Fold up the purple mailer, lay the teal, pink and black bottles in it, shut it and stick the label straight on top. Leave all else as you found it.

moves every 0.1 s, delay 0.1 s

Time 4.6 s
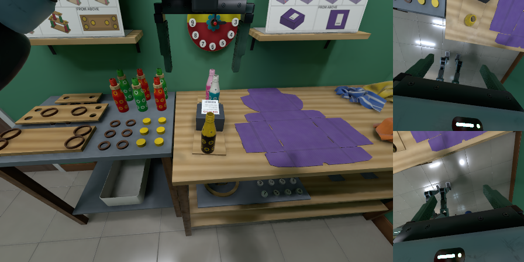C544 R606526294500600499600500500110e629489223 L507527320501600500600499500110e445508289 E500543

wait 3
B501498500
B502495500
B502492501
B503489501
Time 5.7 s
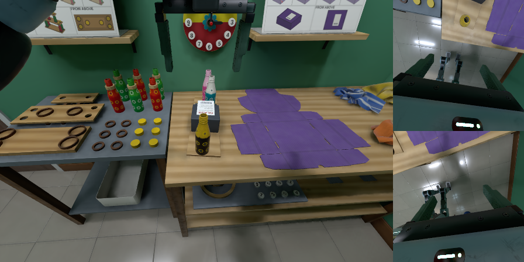C544 R606526294500600499600500500110e628489223 L507527320501600500600499500110e444508289 E500543

B507477502
B508474502
B509472502
B509470503
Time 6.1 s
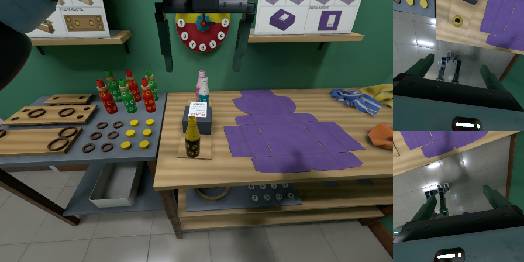C544 R606526294500600499600500500110e629489223 L507527320501600500600499500110e445508289 E500543

B509468503
B510466503
B511465503
B511464504
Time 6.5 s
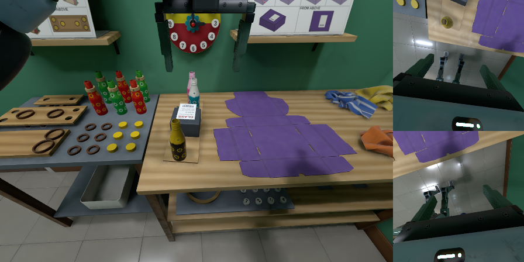C544 R606526294500600499600500500110e627489223 L507527320501600500600499500110e443508289 E500543

B511462504
B512461503
B512461503
B512461504
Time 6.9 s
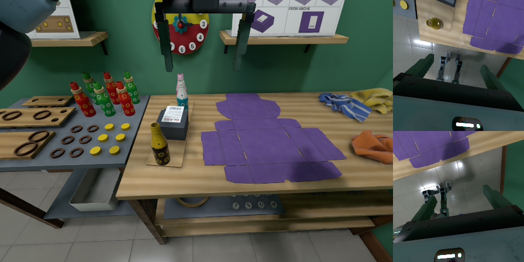C544 R606526294500600499600500500110e627489223 L507527320501600500600499500110e443508289 E500543

B512460504
B512460504
B512459503
B512460503
